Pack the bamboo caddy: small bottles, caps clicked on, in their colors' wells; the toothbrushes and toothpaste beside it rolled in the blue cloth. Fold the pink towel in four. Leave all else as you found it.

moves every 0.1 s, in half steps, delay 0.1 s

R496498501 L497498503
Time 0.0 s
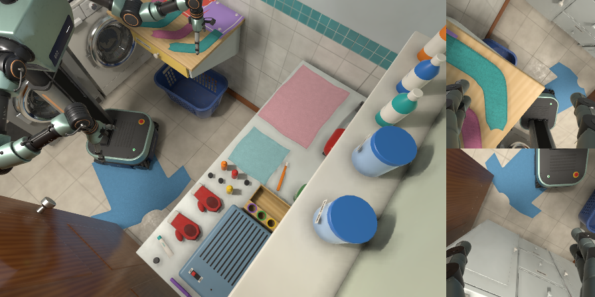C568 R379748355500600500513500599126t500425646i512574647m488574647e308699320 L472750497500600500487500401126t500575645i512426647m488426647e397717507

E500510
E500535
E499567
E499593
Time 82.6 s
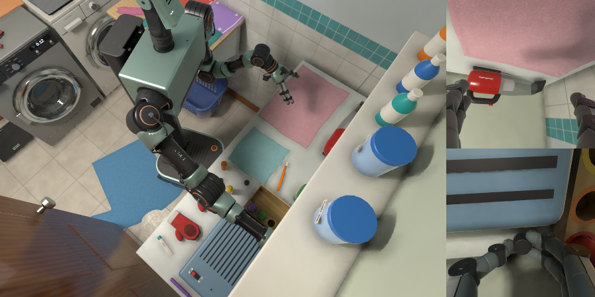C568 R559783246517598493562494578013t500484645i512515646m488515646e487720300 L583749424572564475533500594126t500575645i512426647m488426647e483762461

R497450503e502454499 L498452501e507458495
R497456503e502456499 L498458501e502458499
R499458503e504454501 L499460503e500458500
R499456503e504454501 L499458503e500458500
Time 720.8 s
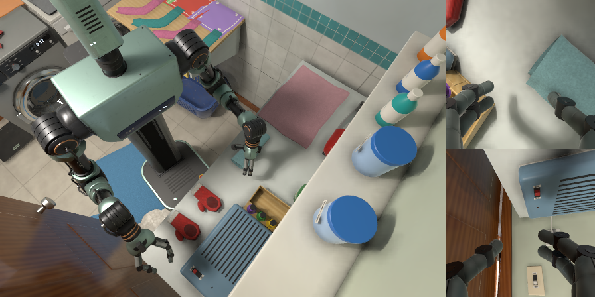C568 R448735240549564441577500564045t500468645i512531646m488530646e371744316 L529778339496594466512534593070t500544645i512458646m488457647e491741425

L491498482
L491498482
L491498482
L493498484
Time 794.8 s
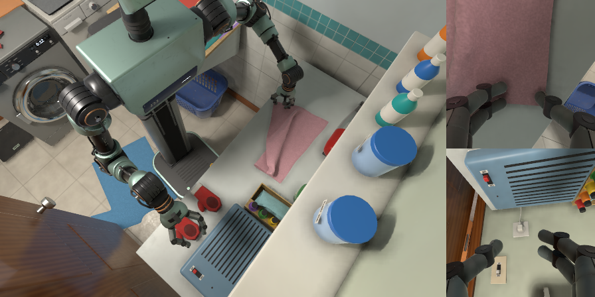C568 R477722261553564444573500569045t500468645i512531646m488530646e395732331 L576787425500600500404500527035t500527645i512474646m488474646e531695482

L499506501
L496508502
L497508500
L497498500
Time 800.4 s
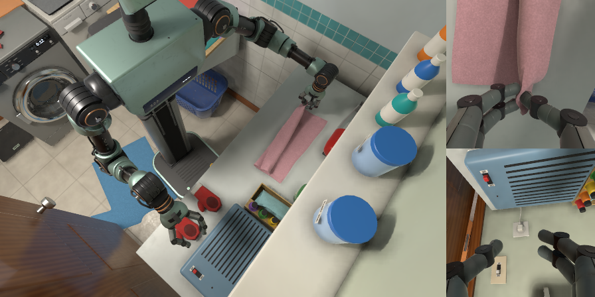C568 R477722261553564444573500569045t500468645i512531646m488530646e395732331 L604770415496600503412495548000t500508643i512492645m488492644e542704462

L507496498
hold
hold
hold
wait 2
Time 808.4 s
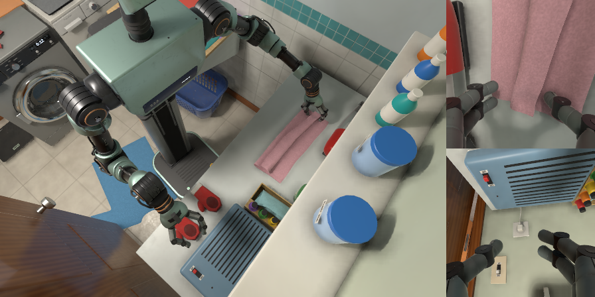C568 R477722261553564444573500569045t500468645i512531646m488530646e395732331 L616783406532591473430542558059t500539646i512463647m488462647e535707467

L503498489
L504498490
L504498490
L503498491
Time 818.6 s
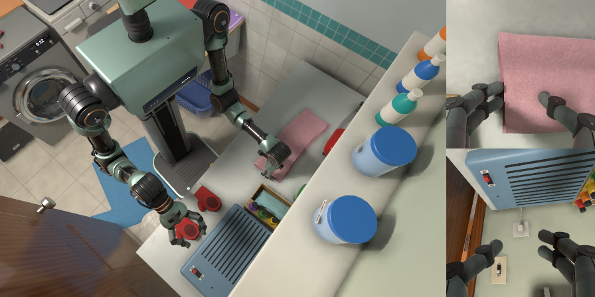C568 R477722260553564445573500569045t500468645i512531646m488530646e394732331 L557787338504600505563493577045t500531645i512469647m488469647e502727396

L499508501
L499508501
L500498503
hold
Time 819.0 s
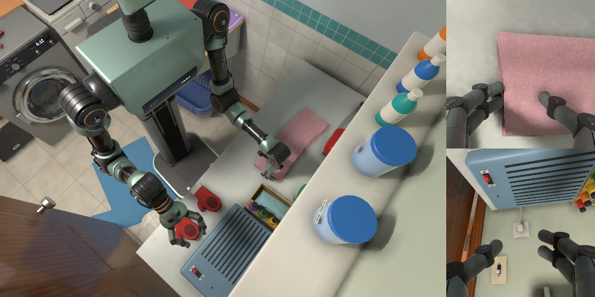C568 R476722260553564444573500569045t500468645i512531646m488530646e394732331 L557788338504600505563494577045t500532645i512470646m488470647e503727396

hold
Li500499500
hold
Lt500501501
L499500501
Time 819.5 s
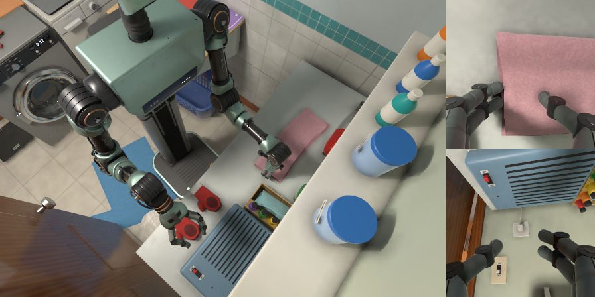C568 R476722260553564445573500569045t500468645i512531646m488530646e395732331 L557788338504600505563493577045t500532645i512469646m488469647e502727396

L499502501i500499501
Lt500499500
L500502503t500493498i500504499m500505499
L502504504t500487497i500509498m500510498
L503504506t500479493i500516496m500516496
Lt500477492i500518495m500518495
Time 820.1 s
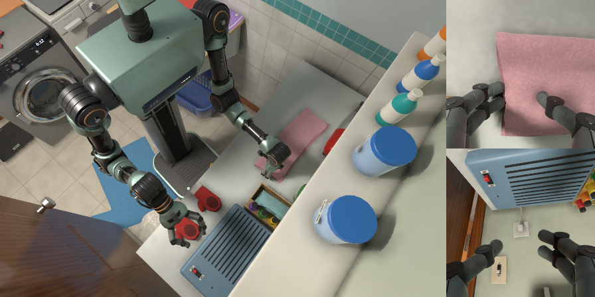C568 R476722260553564445573500569045t500468645i512531646m488530646e394732331 L557788338505600505563493577037t500527645i512472646m488473646e503727396

L500502506t500483494i500514497
L500502506501500499500t500494499i500507499m500507499
L502500504t500501503i500501502m500501502
L502502504t500503503i500500502m500500502
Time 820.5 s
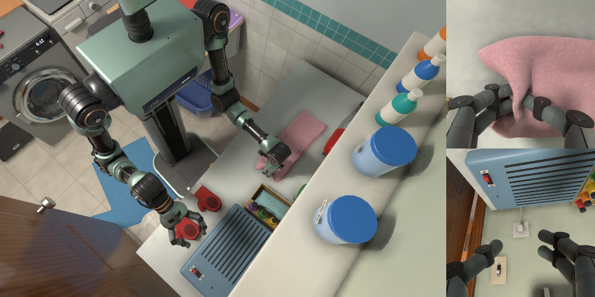C568 R477722260553564445573500569045t500468645i512531646m488530646e395732331 L558789339505600505563493577005t500509639i512486643m488487642e503727397

L503504506501500499500t500505503i500498502m500498502
L503504506t500508504i500496502m500496502
L503504506t500510504i500494502m500494502
L503504508503500500500t500508504i500496502m500496502
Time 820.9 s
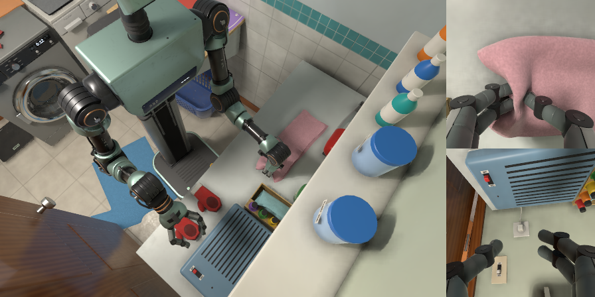C568 R476722260553564445573500569045t500468645i512531646m488530646e394732331 L558789339506600506563492577010t500512642i512485645m488486645e503727396

Lt500508504i500497502m500497502
L503506508503500497500t500504502i500500501m500500501
L503506508t500496499i500504499m500504499
L503506508504500498500t500487496i500510497m500510497
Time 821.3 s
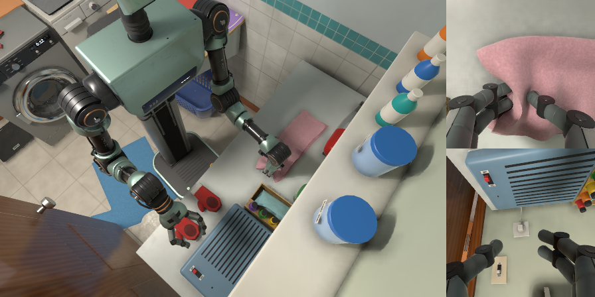C568 R476722260553564445573500569045t500468645i512531646m488530646e395732331 L558789340507600507563490577018t500517645i512482646m488482646e503727396

L503504508t500480491i500516494m500516494
L502502507501500499500t500480490i500516494m500516494
L500502506503500497500t500483491i500515494m500514494
L500502506t500484492
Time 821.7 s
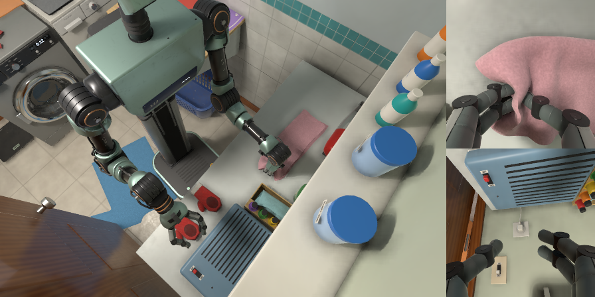C568 R477722260553564445573500569045t500468645i512531646m488530646e395732331 L559789341508599509563488577003t500509642i512488645m488489644e503727396

L502504504503500497500i500515494m500513495
L503504506503500497500t500484492
L502502507503500497500m500514494
L503504508504498498500t500483491
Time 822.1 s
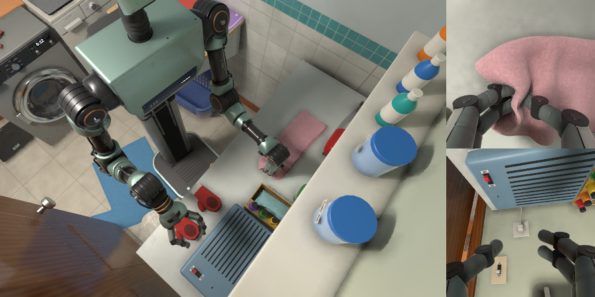C568 R476722260553564445573500569045t500468645i512531646m488530646e395732331 L559789341510599511563485576002t500508642i512488645m488490644e502727395

L502504507506500497500
hold
L500504506501500499500
Li500515494
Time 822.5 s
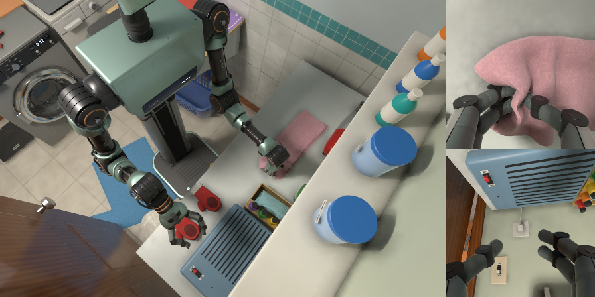C568 R476722260553564445573500569045t500468645i512531646m488530646e395732331 L560789342512598514563482576002t500508642i512489645m488490644e502726395

hold
hold
L505498510
L509490514499500501500
L513482518497500503500m500514494
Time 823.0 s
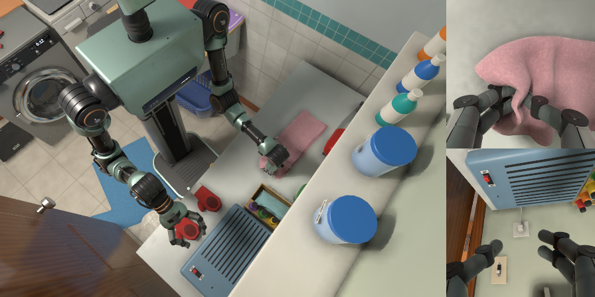C568 R476722260553564445573500569045t500468645i512531646m488530646e395732331 L560789342511598514562482576002t500508642i512489645m488490644e502726395

L515476519497500503500i500516494
L515472522496500502500i500516493
L516470524494502500500t500482491m500514494
L515470522493502502500
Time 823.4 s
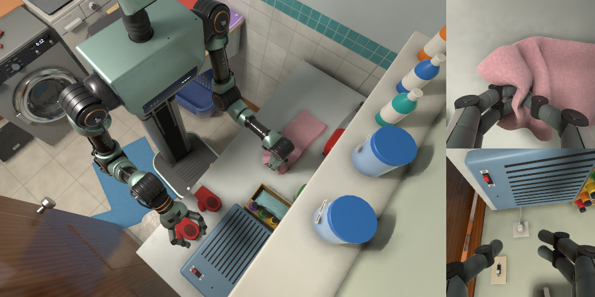C568 R477722260553564445573500569045t500468645i512531646m488530646e395732331 L563784347510599511563485576001t500508642i512489645m488491644e504728399

L518470522493500502500
L518472522494500500500i500516493m500515493
L518472522496500502500t500482490
L516474521496500502500
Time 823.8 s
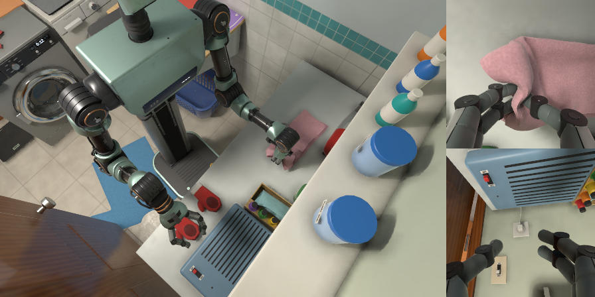C568 R477722260553564445572500569045t500468645i512531646m488530646e394732331 L567778351509599506563489577001t500508643i512489645m488491645e507729404

L515476517494500500500
L510482515496500502500
L507488510
L503494506497500500500
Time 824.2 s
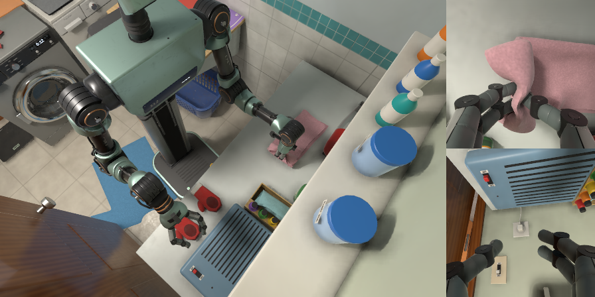C568 R477722260553564445573500569045t500468645i512531646m488530646e394732331 L570774354508600503563493577001t500508643i512489645m488491645e511729409

L500496503
hold
hold
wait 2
L504490507
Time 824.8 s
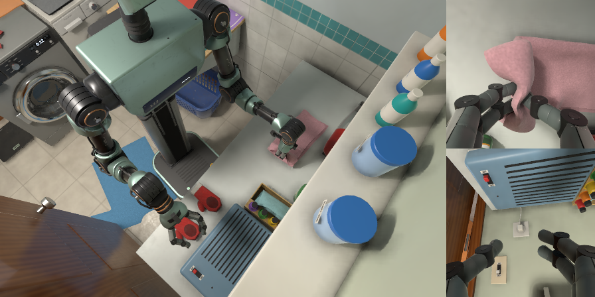C568 R477722260553564445573500569045t500468645i512531646m488530646e394732331 L570773354508600502563493577001t500508643i512489645m488491645e512729410

L512478514496500499500
L516468521493500499500
L519466526493500499500
L522466529492500500500
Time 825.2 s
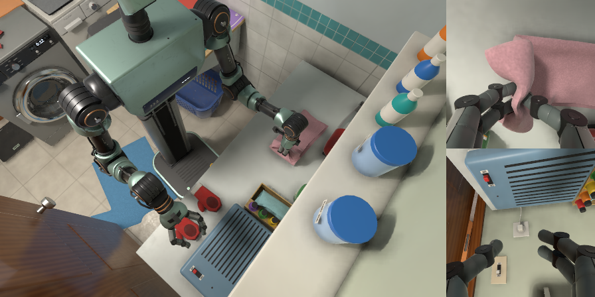C568 R477722260553564445573500569045t500468645i512531646m488530646e394732331 L573768357509600499563495577001t500508643i512489645m488491645e514729413

L526470530492500500500t500482490
L528474532492502500500
L529476533493502499500
L531478537494502500500i500517492
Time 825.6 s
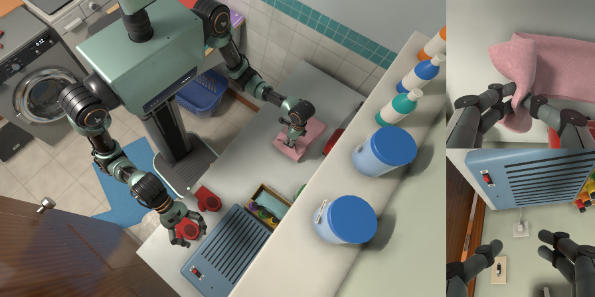C568 R477722260553564445572500569045t500468645i512531646m488530646e394732331 L579763363509599493564500577001t500508643i512489646m488491645e522727423

L531482537496504502500t500482490
L532486539496504502500
L532490539494504503500
L532494539
